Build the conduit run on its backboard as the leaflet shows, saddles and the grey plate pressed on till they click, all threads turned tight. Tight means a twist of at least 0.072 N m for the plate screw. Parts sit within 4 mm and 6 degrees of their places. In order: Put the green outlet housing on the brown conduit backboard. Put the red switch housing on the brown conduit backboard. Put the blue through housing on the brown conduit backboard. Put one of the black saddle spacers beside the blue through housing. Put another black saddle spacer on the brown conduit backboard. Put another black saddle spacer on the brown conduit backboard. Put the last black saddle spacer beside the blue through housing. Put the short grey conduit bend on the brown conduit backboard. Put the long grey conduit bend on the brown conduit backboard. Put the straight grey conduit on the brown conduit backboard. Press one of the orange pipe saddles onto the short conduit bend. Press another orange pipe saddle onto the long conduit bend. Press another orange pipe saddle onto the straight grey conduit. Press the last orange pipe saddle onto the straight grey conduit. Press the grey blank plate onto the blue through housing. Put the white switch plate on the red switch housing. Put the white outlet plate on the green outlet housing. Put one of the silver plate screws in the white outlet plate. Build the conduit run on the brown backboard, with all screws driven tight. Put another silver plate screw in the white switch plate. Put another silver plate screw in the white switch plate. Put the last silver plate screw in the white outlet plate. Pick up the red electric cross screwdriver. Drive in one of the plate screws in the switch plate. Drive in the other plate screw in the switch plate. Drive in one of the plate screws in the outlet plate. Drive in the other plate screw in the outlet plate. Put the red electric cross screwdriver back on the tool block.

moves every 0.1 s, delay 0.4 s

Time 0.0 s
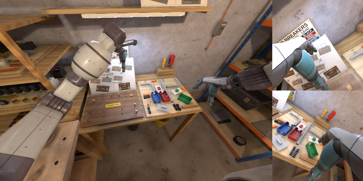C545 R603609345499600499487501599119t521486652i530630654m506630655e638465255 L474586403500600500514500401119t521513652i530370654m506370654e403590311 E492545

hold
L502500493500501500500t500497501i500503501m500504500
L505500483500502500500t500493501i500507501m500507500
L508500469500504500500t500490501i500510501m500510500
L511499457500506500500t500489500i500510500m500511500
L513500449499508500500t500490500i500510500m500511500
L514499447499510500500t500490500i500510500m500511500e487507489
L515500447499510500500t500490500i500510500m500511500e475492491
L515499447499510500500t500494500i500509500m500505500e465474494
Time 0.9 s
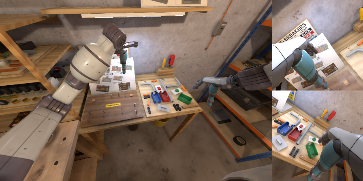C545 R603609345499600499487501599119t521486652i530630654m506630655e637465255 L476586395500600501510501400105t522505653i530380655m506379654e401592309 E492545

L514502446498510500500t500496500i500504500m500505500e465469495
L514503446498510500500t500501500i500499500m500501500e469470495
L514507447498509499500t500489500i500505500m500504500e477481494
L513511450498509499500t500499500i500501500m500502500e486496492
L511517461498507499500t500497500i500502500e494509491
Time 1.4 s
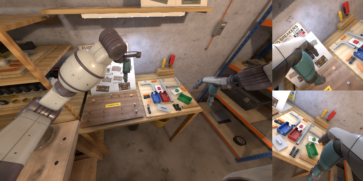C545 R603609345499600499487501599119t521486652i530630654m506630655e638465255 L483586368500600502493502400076t522491653i530395655m506393654e391591304 E492545

L507519477t500502500
L503515490499502500500
L501508497499501500500
hold
hold
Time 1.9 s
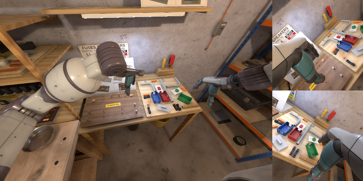C545 R603609345499600499487501599119t521486652i530630654m506630655e638465255 L490591345500600501479501402069t522487653i530397655m506397655e381585301 E492545

hold
R500501500 L500501500
R500502500e503501503 Le498497496
Re506501504 L499502500e497493492
Re508500504 Le496488488
Re509501505 L500502499e497489487
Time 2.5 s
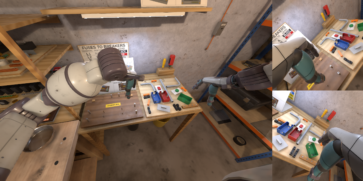C545 R603609345499600499487501599119t521486652i530630654m506630655e637465255 L490594343500600500478500402070t522487653i530397655m506397655e381588299 E492545

R500500500e508500503 L500500500e497488488
R500500500e506500502 L500500500e498490489
R500499500e504500501 L500499500e498493493
L500500500e499497496
hold
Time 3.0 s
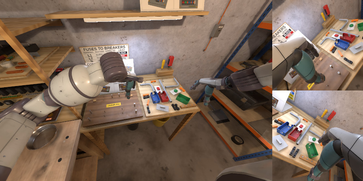C545 R602615350499600499487501599119t521486652i530630654m506630655e640470261 L489600348500600500478500402070t522487653i530397655m506397655e379589300 E492545

hold
hold
hold
R500500500
B500499500
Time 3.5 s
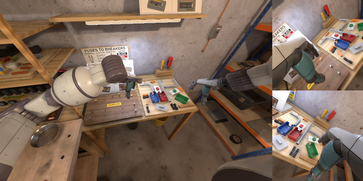C545 R602618353499600499487501599119t521486652i530630654m506630655e641473265 L489603351500600500478500402070t522487653i530397655m506397655e378589299 E492545

B502496500
B503492500
B505487500
B507483500
B509479500
B510476500
B511472500
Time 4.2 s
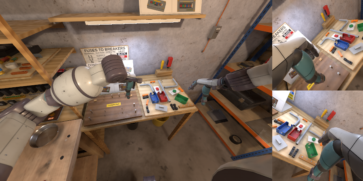C545 R602617353500600499487501599119t521486652i530630654m506630655e642473265 L489602351500600500478500402070t522487653i530397655m506397655e379589300 E492545

B512469500
B514466500
B515464500
B515462500
B516461500
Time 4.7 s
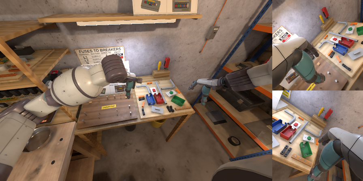C545 R602617353500600499487501599119t521486652i530630654m506630655e641473264 L489603351500600500478500402070t522487653i530397655m506397655e378589300 E492545

B517460500
B517459500
B516458500
B516458500
B517459500
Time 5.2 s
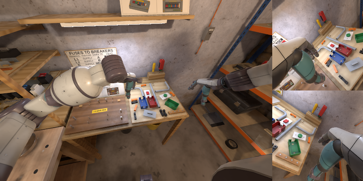C545 R602617353499600499487501599119t521486652i530630654m506630655e641473264 L489603350500600500478500402070t522487653i530397655m506397655e378589299 E492545

B516461500
B515463500
B514465500
B514467500
B513469500
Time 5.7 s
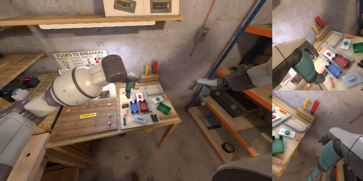C545 R602617353499600499487501599119t521486652i530630654m506630655e641473264 L489603351500600500478500402070t522487653i530397655m506397655e378589300 E492545

B511472500
B509476500
B508480500
B507484500
B505488500
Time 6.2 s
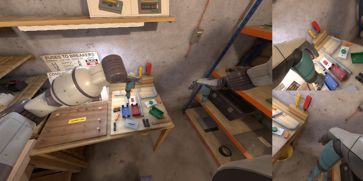C545 R602617353499600499487501599119t521486652i530630654m506630655e641473264 L489603351500600500478500402070t522487653i530397655m506397655e378589300 E492545

B503492500
hold
hold
hold
hold
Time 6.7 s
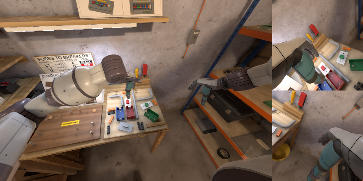C545 R602617353499600499487501599119t521486652i530630654m506630655e641473264 L489603351500600500478500402070t522487653i530397655m506397655e378589299 E492545

hold
hold
Li500499500
Lt500502500i500496500m500499500
Lt500510501i501488501m501493501
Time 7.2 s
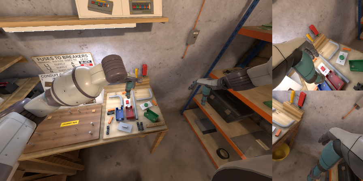C545 R602617353500600499487501599119t521486652i530630654m506630655e641473265 L489602351500600500478500402070t522487653i530397655m506397655e378589300 E492545

Lt500519500i503481501m502483501
Lt500522499i503483500m503477500
Lt500517498i503486498m502481499
hold
hold
